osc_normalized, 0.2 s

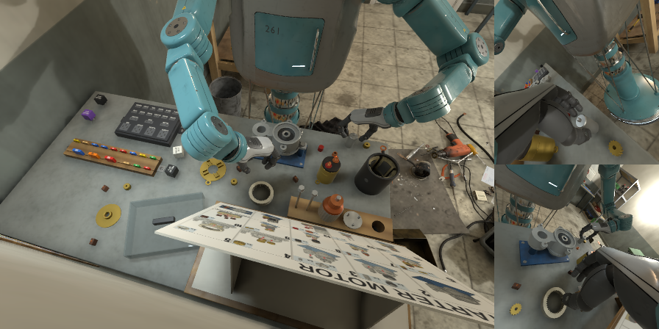R 535 5 132, 0 0 -100, -63 78 0, 35, tips 15 22 124, 21 72 125, 4 72 125. L 308 262 55, -1 -2 -100, 20 98 -2, 36, tips 16 -22 124, 24 -72 125, 6 -72 125. Base. Camera 847 83 668, -49 -16 -85, -26 97 -4

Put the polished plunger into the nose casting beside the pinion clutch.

[0.000, 0.000, 0.000, 0.000, 0.000, 0.000, 0.25, 0.000, 0.000, 0.000, 0.000, 0.000, 0.000, 0.000, 0.000, 0.000, -0.001, 0.000, -0.034, 0.000, 0.000, 0.000, 0.42, 0.000, 0.002, -0.001, 0.000, 0.010, 0.000, 0.000, 0.005, -0.001, 0.000, 0.000, 0.000]
